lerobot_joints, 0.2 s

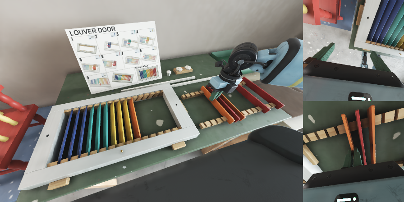R joints 139 76 -112 115 -87 85 38, 433 -403 884, -1 0 -100, 0 -100 0, 5. L joints 148 79 -89 131 113 -107 55, 341 351 1029, 0 0 -100, 0 -100 0, 110. Torso joints 362. Base. Camera 203 -21 1258, 61 -18 -77, -28 -96 0
{"right_j1.pos": 139.5, "right_j2.pos": 76.4, "right_j3.pos": -112.1, "right_j4.pos": 115.4, "right_j5.pos": -86.9, "right_j6.pos": 85.4, "right_j7.pos": 38.2, "right_grip.pos": 4, "left_j1.pos": 147.5, "left_j2.pos": 79.4, "left_j3.pos": -89.0, "left_j4.pos": 131.0, "left_j5.pos": 112.7, "left_j6.pos": -107.2, "left_j7.pos": 55.2, "left_grip.pos": 100, "t1.pos": 362.1, "forward.pos": 0.0, "left.pos": 0.0, "turn_left.pos": 0.0}

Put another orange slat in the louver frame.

{"right_j1.pos": 140.5, "right_j2.pos": 76.5, "right_j3.pos": -111.1, "right_j4.pos": 115.6, "right_j5.pos": -86.0, "right_j6.pos": 86.9, "right_j7.pos": 38.2, "right_grip.pos": 0, "left_j1.pos": 147.5, "left_j2.pos": 79.4, "left_j3.pos": -89.0, "left_j4.pos": 131.0, "left_j5.pos": 112.7, "left_j6.pos": -107.2, "left_j7.pos": 55.2, "left_grip.pos": 100, "t1.pos": 362.0, "forward.pos": 0.0, "left.pos": -0.2, "turn_left.pos": 0.0}
